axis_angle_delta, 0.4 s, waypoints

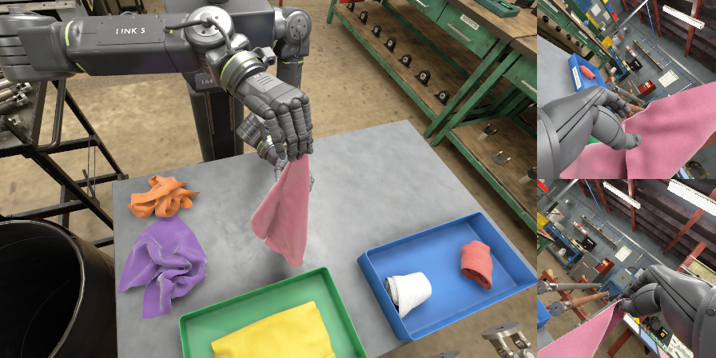R 599 -3 1282, 62 25 -74, 69 27 67, 0, tips 13 35 104, 18 43 106, 2 38 105, -11 39 102, -24 40 91. L 548 38 1077, 93 -36 3, -36 -93 7, 38, tips 13 -14 105, 18 -65 105, 4 -65 106, -11 -65 102, -23 -67 92. Base. Camera 802 -150 1563, -50 24 -83, 33 94 8

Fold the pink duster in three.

right position: 0.0 0.0 0.0; rotation: -1.00 0.02 0.07 0.1; thumb: 0.2 1.6 -0.7; index: -0.2 -1.1 -0.4; middle: 0.1 -0.4 -0.2; ring: 0.0 0.0 0.0; little: 0.0 0.0 0.0
left position: 0.1 0.2 -0.1; gripper: 3.8; thumb: 0.0 0.0 0.0; index: 0.0 -0.1 0.0; middle: 0.0 0.0 0.0; ring: 0.0 0.0 0.0; little: 0.0 0.0 0.0
